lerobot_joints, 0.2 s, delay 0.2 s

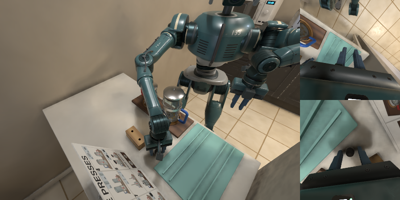R joints 77 16 -96 53 -94 75 2, 585 -135 817, 0 0 -100, 58 -81 0, 46. L joints 127 38 -124 126 -71 67 -107, 348 141 1000, -1 0 -100, 4 100 0, 22. Torso joints 401. Base. Camera 873 -52 1424, -67 -28 -68, -38 93 0
{"right_j1.pos": 77.0, "right_j2.pos": 16.1, "right_j3.pos": -96.3, "right_j4.pos": 52.6, "right_j5.pos": -93.9, "right_j6.pos": 74.7, "right_j7.pos": 2.1, "right_grip.pos": 42, "left_j1.pos": 126.6, "left_j2.pos": 37.9, "left_j3.pos": -123.7, "left_j4.pos": 125.7, "left_j5.pos": -70.6, "left_j6.pos": 67.1, "left_j7.pos": -106.9, "left_grip.pos": 20, "t1.pos": 401.1, "forward.pos": 0.0, "left.pos": 0.0, "turn_left.pos": 0.0}

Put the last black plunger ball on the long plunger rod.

{"right_j1.pos": 77.0, "right_j2.pos": 16.1, "right_j3.pos": -96.3, "right_j4.pos": 52.6, "right_j5.pos": -93.9, "right_j6.pos": 74.8, "right_j7.pos": 2.2, "right_grip.pos": 17, "left_j1.pos": 126.6, "left_j2.pos": 37.9, "left_j3.pos": -123.7, "left_j4.pos": 125.7, "left_j5.pos": -70.6, "left_j6.pos": 67.1, "left_j7.pos": -106.9, "left_grip.pos": 20, "t1.pos": 401.1, "forward.pos": 0.0, "left.pos": -0.1, "turn_left.pos": 0.0}
